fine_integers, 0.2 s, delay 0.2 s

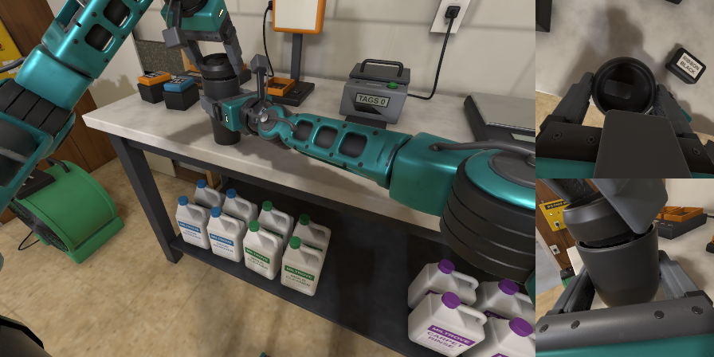R 557 352 905, 48 87 -7, 88 -48 -1, 78. L 555 353 979, 53 6 -85, 11 -99 -1, 80. Camera 117 36 1110, 70 33 -64, 42 -91 0
55666,35161,90502,-16345,-9586,-15200,7755,55516,35304,97903,-29832,-1591,-8526,8020

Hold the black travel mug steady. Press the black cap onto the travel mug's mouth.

55664,35163,90404,-16370,-9591,-15154,6770,54999,35236,97517,-29899,-1589,-8426,7024
